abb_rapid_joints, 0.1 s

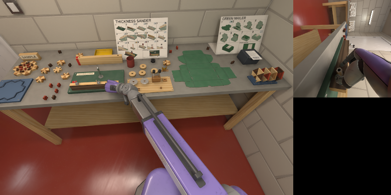R joints -48 81 114 55 -28 -118, 518 619 46, 65 42 -64, -42 89 17, 13, tips 15 24 122, 16 70 123, 7 35 78, -8 29 72, -17 30 63. Torso joints 597. Base. Camera 26 197 729, 57 20 -80, 33 -94 0
MoveAbsJ [-47.9,81.3,114.4,54.6,-28.5,-117.6], vmax, fine, tool0;
g_MoveTo 13.1;
Set_thumb [15.1,24.4,121.9];
Set_index [15.6,70.0,122.8];
Set_middle [6.9,35.0,77.8];
Set_ring [-8.2,29.4,72.1];
Set_little [-17.4,30.1,62.9];
Set_torso [597.1];
Set_base [0.0,0.0,0.0];

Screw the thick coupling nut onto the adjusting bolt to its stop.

MoveAbsJ [-51.8,84.9,128.6,18.7,-34.1,-94.2], vmax, fine, tool0;
g_MoveTo 12.0;
Set_thumb [14.6,25.6,122.2];
Set_index [14.6,69.2,123.0];
Set_middle [5.9,35.4,83.9];
Set_ring [-8.7,30.9,76.4];
Set_little [-17.3,31.6,68.0];
Set_base [0.0,-0.1,0.0];
